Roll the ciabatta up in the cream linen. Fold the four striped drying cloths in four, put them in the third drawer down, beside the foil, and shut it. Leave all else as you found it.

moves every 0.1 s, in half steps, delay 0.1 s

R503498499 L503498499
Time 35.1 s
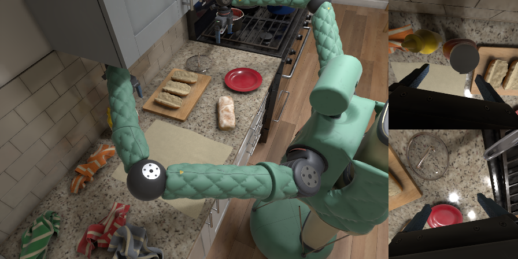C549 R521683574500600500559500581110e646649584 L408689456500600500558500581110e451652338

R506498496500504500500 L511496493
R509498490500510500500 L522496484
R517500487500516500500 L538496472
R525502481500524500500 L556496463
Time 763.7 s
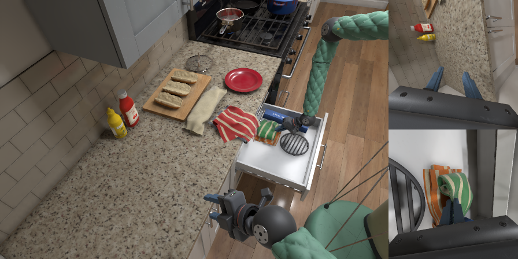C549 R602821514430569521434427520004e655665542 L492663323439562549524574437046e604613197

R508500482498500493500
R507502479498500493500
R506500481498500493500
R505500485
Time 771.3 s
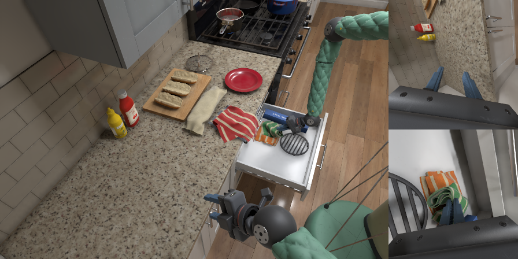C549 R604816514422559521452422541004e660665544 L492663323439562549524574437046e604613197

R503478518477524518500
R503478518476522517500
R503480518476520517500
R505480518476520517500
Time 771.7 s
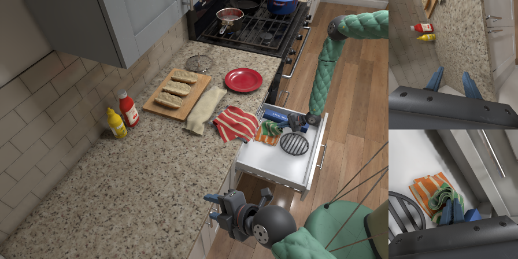C549 R605812518419553525470427561005e665665545 L492663323439562549524574437046e604613197

R502480520476520517500
R505484518476518515500
R503484518477518514500
R502486513482514511500e500498500
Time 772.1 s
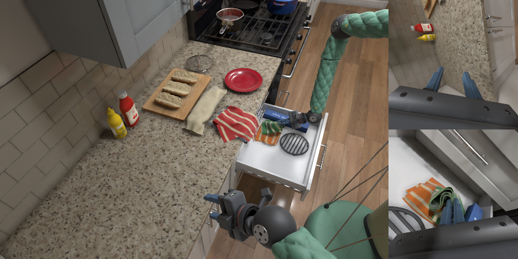C549 R605809522417549527488437577005e669664546 L492663323439562549524574437046e604613197

R501490509489510509500
R501494504494506504500
hold
hold
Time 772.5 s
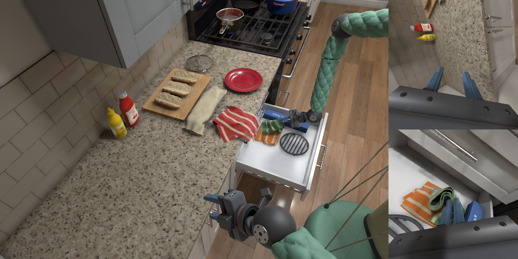C549 R605808524416547529494441581005e669663546 L492664323439562549524574437046e603613197

hold
hold
hold
hold
R502498501504498499500
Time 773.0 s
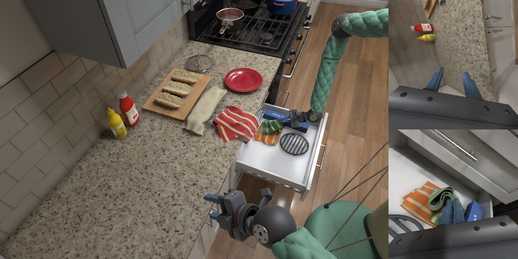C549 R605808524416547529494441581005e669663546 L492663323439562549524574437046e603613197

R503498503509494497500
R507498504515492492500
R508498507520490490500
R510500507525488489500
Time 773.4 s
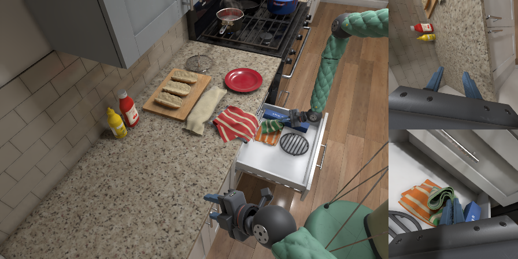C549 R606808525417548529488435575005e669663547 L492663323439562549524574437046e603613197

R510502509526486490500
R510502507526486490500
R509502505526486490500e486502498
R509504505526486490500e484502497
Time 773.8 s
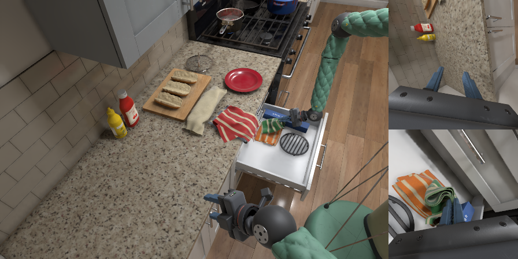C549 R608809527418549530475423559005e668663547 L492663323439562549524574437046e603613197

R509504505525488489500e489502496
R511508504519490487500
R510510501513494487500
R512512502510496488500
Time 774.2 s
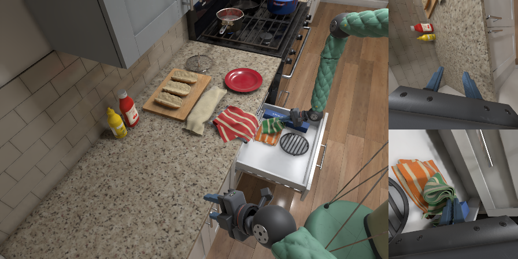C549 R610811528420552530463418543004e666663546 L492663323439562549524574437046e603613197

R513514500509496490500
R513516500510494488500
R511518499508494488500
R509518497506496487500
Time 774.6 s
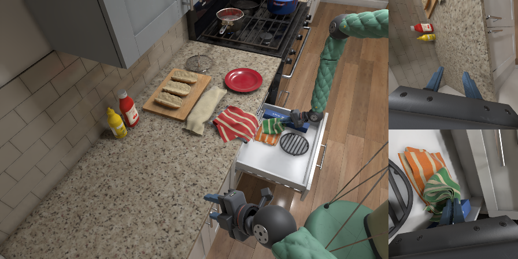C549 R612815528424556531455419536004e665664545 L492663323439562549524574437046e603613197

R510516495502498488500
R508514496499498489500
R508514496501498490500
R506512496501500492500
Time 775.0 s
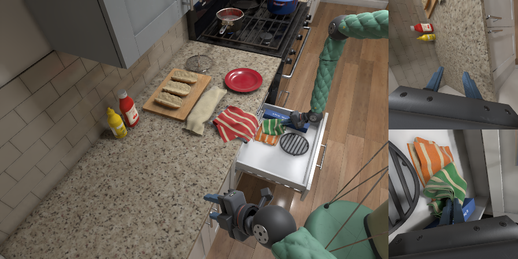C549 R614819527428562531447422534004e664665545 L492663323439562549524574437046e603613197

R505506497
R503500497501500498500
hold
R501498498
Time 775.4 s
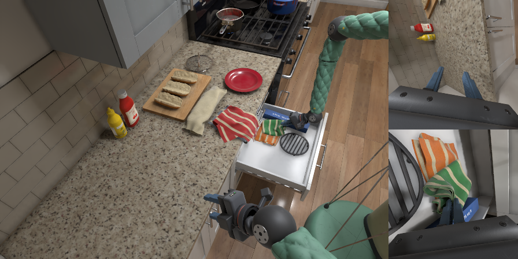C549 R615821527430564531445424534004e664665544 L492663323439562549524574437046e604613197

hold
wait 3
R499498497500498500500
R496498494501498498500
R490500491499498497500e483502495
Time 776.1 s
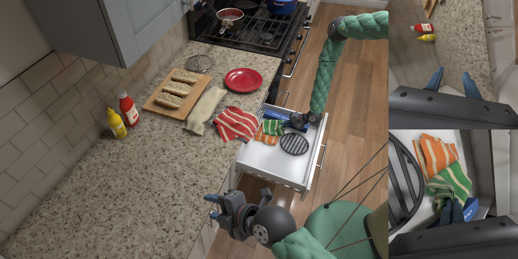C549 R614822526430565530444424534004e664666544 L492663323439562549524574437046e604613197

R488500486499496497500
R488500486499496497500
R488500486499498497500
R487500483499498497500
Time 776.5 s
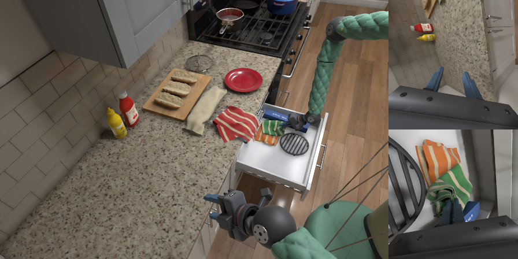C549 R611822524431566528442425533004e661666543 L492664323439562549524574437046e603613197

R487498481499496497500
R487498481501496498500
R487498481501496498500
R487498481
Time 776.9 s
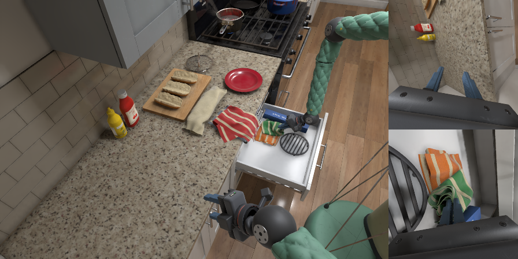C549 R608823520431567526440426532004e660666543 L492663323439562549524574437046e604613197

R489498482499498497500
R489498482499496497500
R489496482
R489496482501498498500
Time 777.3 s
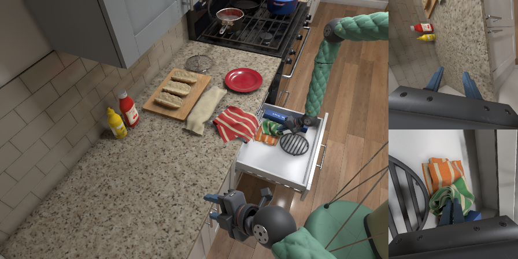C549 R606823516431569524439428531004e658666542 L492663323439562549524574437046e604613197

R490498484501498498500e481502494
R492498487
R495498490500498500500
hold
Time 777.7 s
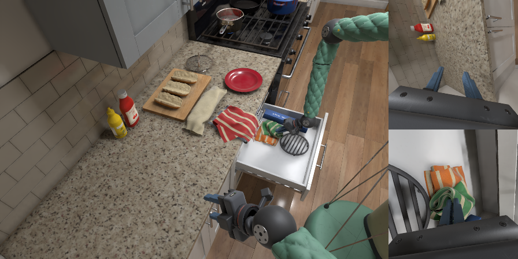C549 R603823513432569524438428531004e656667541 L492663323439562549524574437046e604613197

hold
hold
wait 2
R501484503502498501500
R501466504503496503500
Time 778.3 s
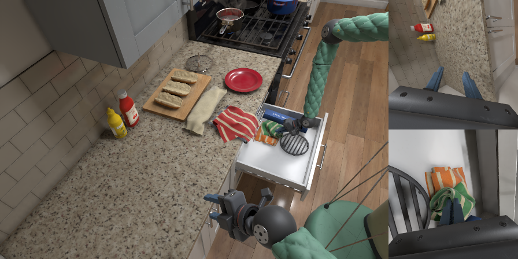C549 R603822513431569523438428530004e657666542 L492663323439562549524574437046e604613197

R500448506506496508500
R500434506511494512500e510466520
R500424506512492514500e512464521
R497420503512492514500e516460522
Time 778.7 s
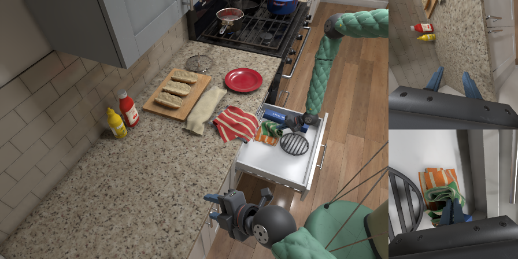C549 R603811514427563524441423523004e660658547 L492663323439562549524574437046e604613197

R500422500507494511500e520460523
R499424496504496506500e517454524
R501422490
R502422482500498500500
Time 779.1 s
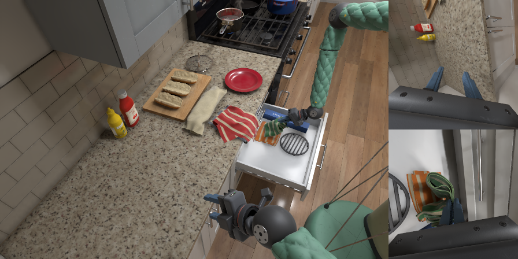C549 R603794514422558525445418517004e665648553 L492663323439562549524574437046e604613197

R504422476500498500500
R503422470500498500500
R503426465500498500500e516460516
R501426463500496500500e513462513
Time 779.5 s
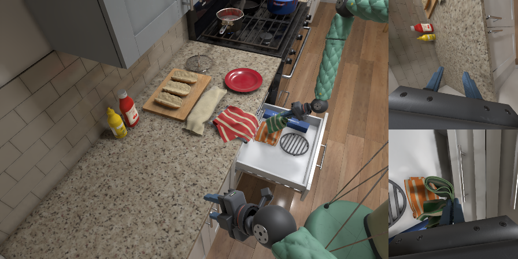C549 R603778509422558524444419517004e672638557 L492663323439562549524574437046e604613197

R502428461
R500432460500498500500
R496438459501498498500
R496442461
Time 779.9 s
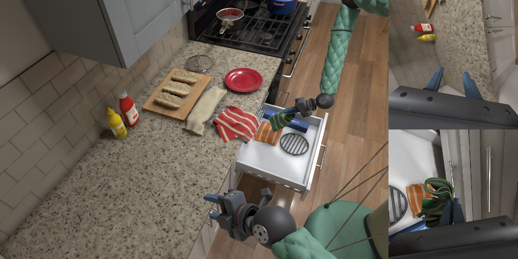C549 R603763500422559522443419516004e676631559 L492663323439562549524574437046e603613197

R494448460500498500500
R491450457
R488452452498498499500
R487456448e478504495
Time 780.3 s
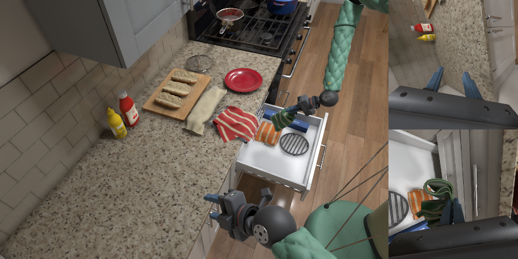C549 R601752491423560521442420516004e677628560 L492663323439562549524574437046e603613197

R484458445500498500500e469510492
R482458439e464512493
R480460437501498498500
R478464436
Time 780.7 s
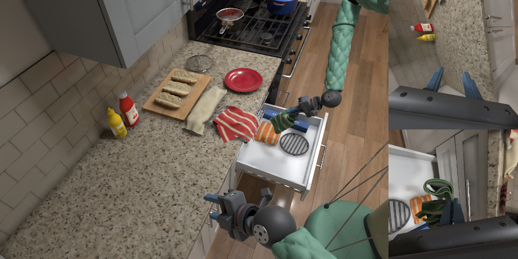C549 R597743479423560520442420516004e671630559 L492663323439562549524574437046e603613197

R477464434500498500500
R476464431
R476464431500498500500
R476466431e436528477
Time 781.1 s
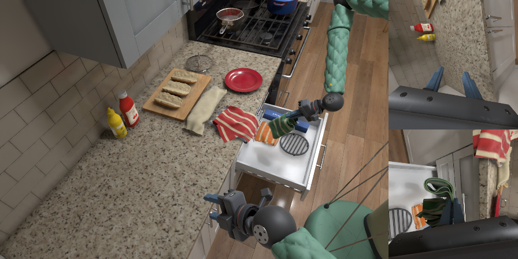C549 R592736464423561519441421515004e661636556 L492663323439562549524574437046e604613197

R474466431500498500500e431526474
R472466430
R471466432
R473466435501498498500
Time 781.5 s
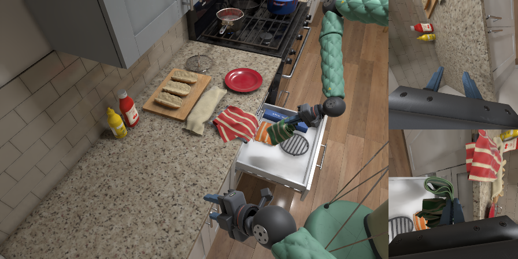C549 R585729449423561519440421514004e648642550 L492664323439562549524574437046e604613197

R472464436e431520465
R471462438500498500500e430516463
R471462440e434516462
R470460442500498500500e436512463
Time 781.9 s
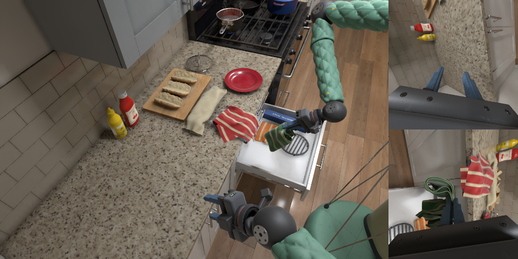C549 R578721435424562518439422514004e634647542 L492663323439562549524574437046e604613197

R470458444
R468454443501498503500
R464450442
R461450444e434500456
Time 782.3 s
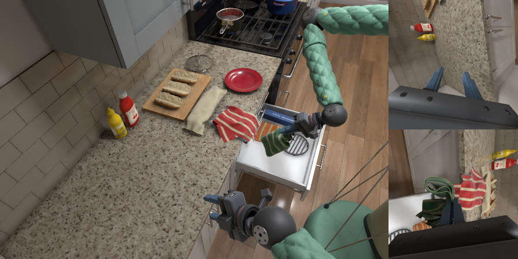C549 R571712422423561517440421513004e621649534 L492664323439562549524574437046e604613197

R461452445499498502500e435494454
R458450447
R458450447
R458450449
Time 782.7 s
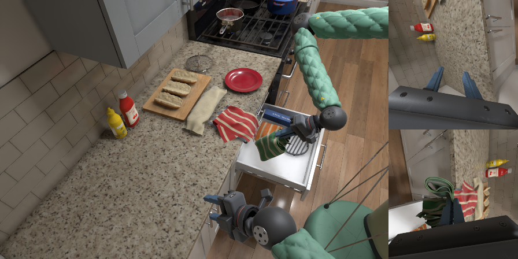C549 R561702410422561516440421512004e607649524 L492664323439562549524574437046e604613197

R456456452501498503500
R456458454e448484458
R457462457499498502500e451480457
R458468459499498502500
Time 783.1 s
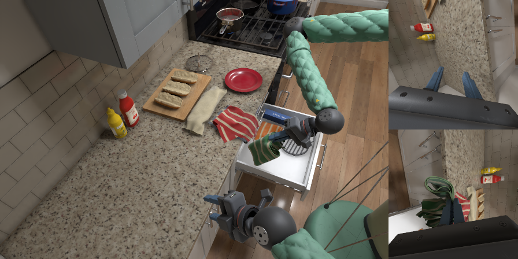C549 R550692398422560516441420511004e596646514 L492664323439562549524574437046e604613197

R459474464
R458480468
R458486474
R454490479501500503500
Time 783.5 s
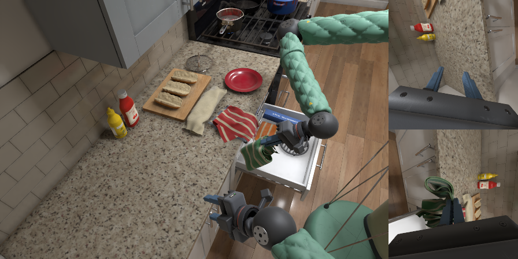C549 R541688391421560516441420511004e590645507 L492664323439562549524574437046e604613197

R445492487501502504500
R437494494e481488479
R429494500499502502500e482484484
R423494505499504502500e484488484
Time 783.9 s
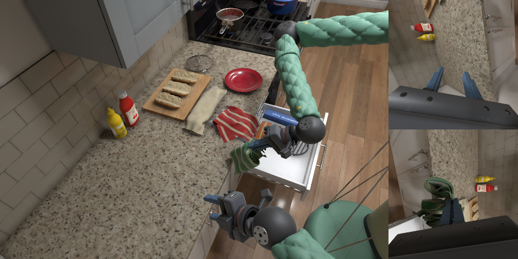C549 R528687388421558517443419512004e586643503 L492663323439562549524574437046e604613197

R419494510e486490485
R423494511501502503500e486490485
R455496509
hold
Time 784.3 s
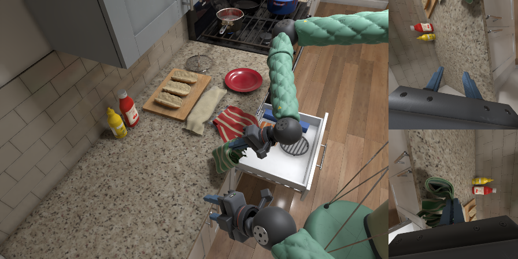C549 R510687390420557519444418513004e584640501 L492664323439562549524574437046e604613197

hold
hold
hold
hold
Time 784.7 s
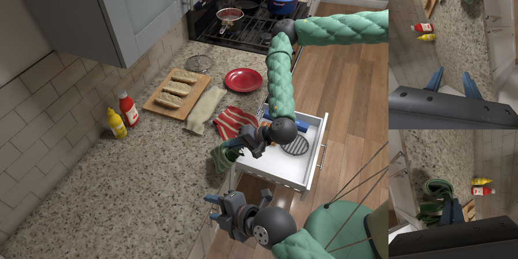C549 R510686390420557519444418513004e584640502 L492663323439562549524574437046e604613197

R501498503
R503498505
R503498505500502500500
hold
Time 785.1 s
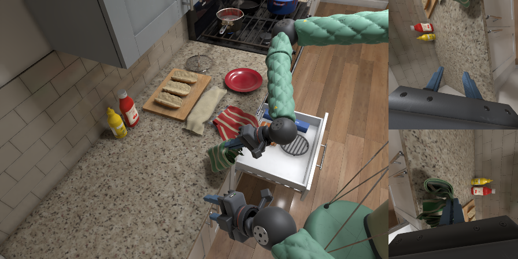C549 R510687390420557519444418513004e584640502 L492664323439562549524574437046e604613197

hold
hold
hold
hold
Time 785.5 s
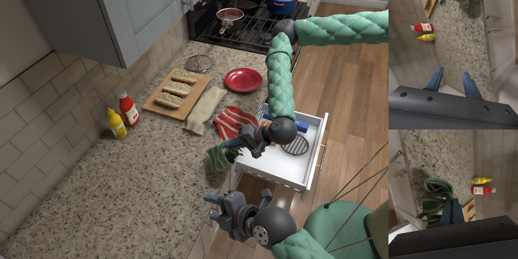C549 R510687391421557520444418513004e584640501 L492663323439562549524574437046e604613197

hold
R470496507
R438496511501502503500
R429502513e485494481
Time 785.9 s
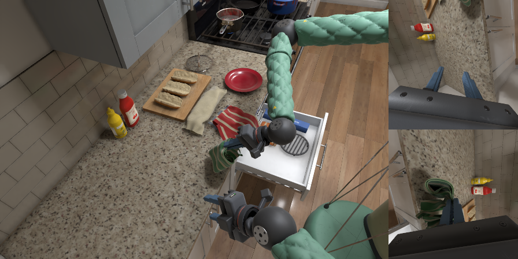C549 R505687391421557520444418514004e583640501 L492663323439562549524574437046e604613197

R433510512499502502500e486496479
R441522515499502502500
R450532513500502500500
R465530512500502500500
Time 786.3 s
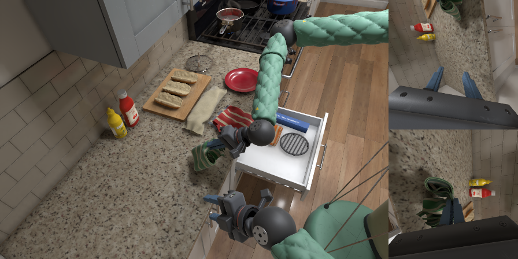C549 R490691394420557522445418514004e581641497 L492664323439562549524574437046e604612197

R478520510
R490510505
hold
hold
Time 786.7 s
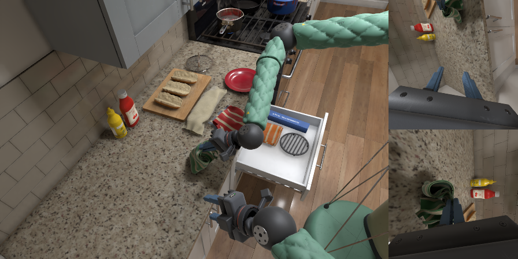C549 R485695395421557522445418515004e581642496 L492663323439562549524574437046e604612197

hold
hold
hold
hold
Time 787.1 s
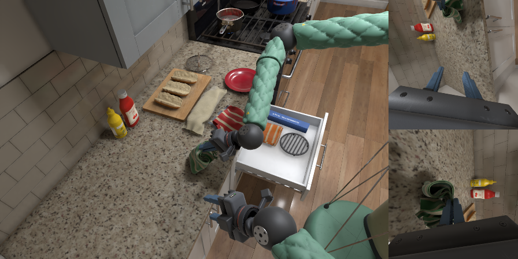C549 R485695395421557522445418515004e581642496 L492663323439562549524574437046e604612197

hold
R504504501
R504512501
R503522503499500497500
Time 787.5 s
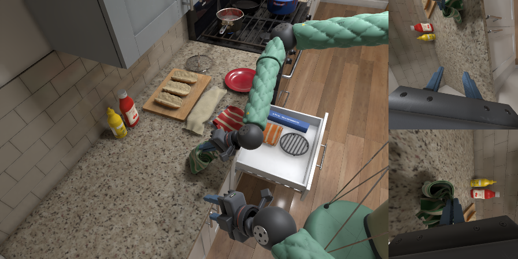C549 R486696395421557522445418515004e581643496 L492663323439562549524574437046e604612197

R505526504e497512489
R505528504499500497500e497512489
R505530504499500497500e498516487
R507532504499500496500
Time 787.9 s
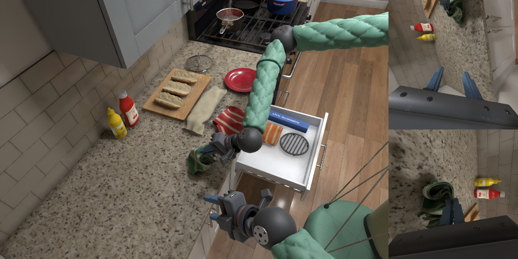C549 R486703395422559522444419516004e582645496 L492664323439562549524574437046e604613197

R509530505
R515528505499500496500
R520528504499500496500
R522526503497500495500
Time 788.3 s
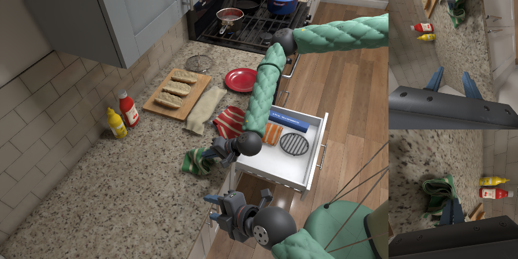C549 R488710396424561522441421516004e583649496 L492664323439562549524574437046e604613197

R527526500
R532522498499500497500
R532520498e501512492
R528516497501500503500
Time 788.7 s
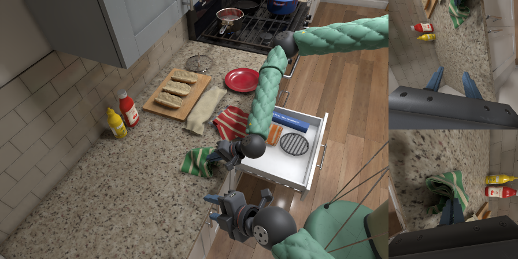C549 R495717395425563521439422517004e585652497 L492663323439562549524574437046e604613197

R527512496502500507500
R529510495501500509500
R533510494503500509500
R533508494503500509500
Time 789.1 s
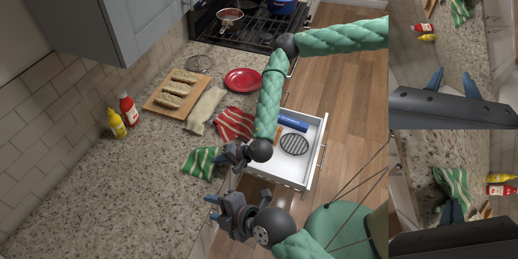C549 R500719394422559522443419516004e587655496 L492664323439562549524574437046e604613197

R530504491503500509500
R523502493501500509500
R518502497500500506500
R511500499501500503500
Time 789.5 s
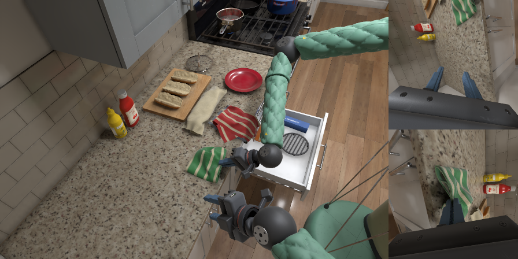C549 R505721392419553523449416515004e588658496 L492663323439562549524574437046e604613197

hold
hold
hold
R503496503499500502500 L508506507504500501514
